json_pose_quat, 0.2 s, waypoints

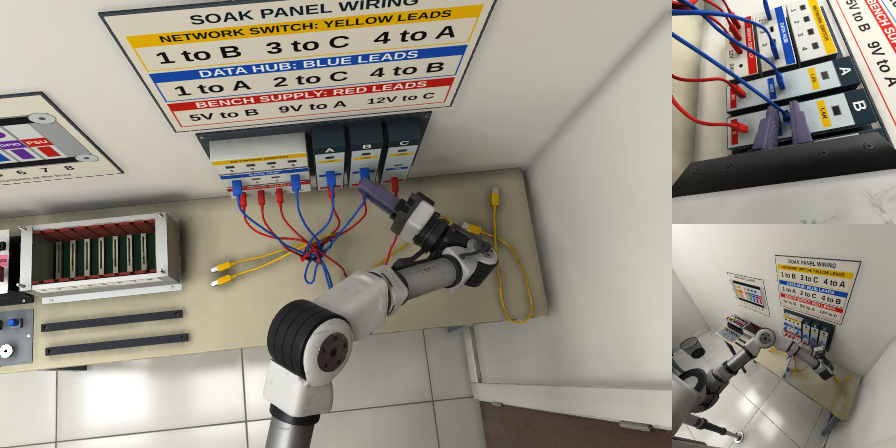R 789 -298 194, 77 63 1, 0 -1 100, 17. Base. Camera 491 -165 1189, 24 -6 -97, -25 -97 0
{"arm": {"position": [0.789, -0.298, 0.194], "rotation": [0.303, 0.304, 0.634, 0.644], "gripper": 0.017}, "base": [0.000, 0.000, 0.000]}

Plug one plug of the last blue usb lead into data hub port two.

{"arm": {"position": [0.772, -0.308, 0.199]}}
